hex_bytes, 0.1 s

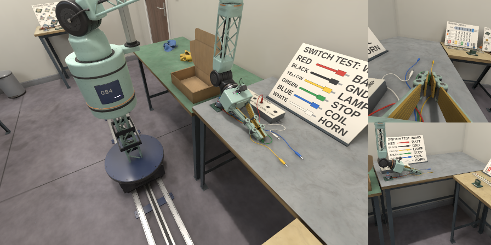R 294 588 559, 40 40 -82, -90 -1 -44, 8. Base. Camera 613, -4 67 75, 100 6 0

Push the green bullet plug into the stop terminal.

8707E579D7BC78081EFFF800800800
